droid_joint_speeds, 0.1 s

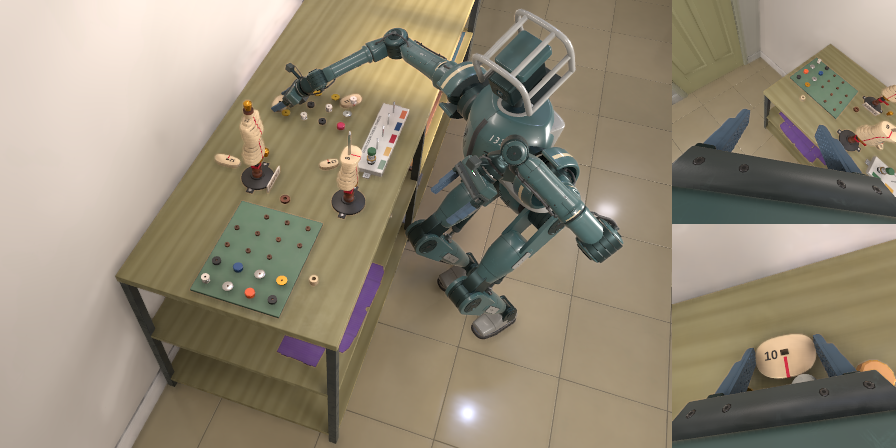R joints 77 82 -94 78 -133 45 68, 497 -686 18, 49 -54 -68, -74 -68 0, 78. L joints 138 64 -87 114 -83 88 43, 433 258 397, 72 -13 -68, -17 -98 0, 91. Torso joints 245. Base. Camera 1109 1055 1585, -27 -56 -78, -90 44 0

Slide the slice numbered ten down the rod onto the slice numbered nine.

[0.05, 0.05, 0.04, 0.08, 0.02, 0.09, -0.05, 0.38, 0.00, 0.00, 0.00, 0.00, 0.00, 0.00, 0.00, 0.17, 0.000, 0.000, 0.000, 0.00]
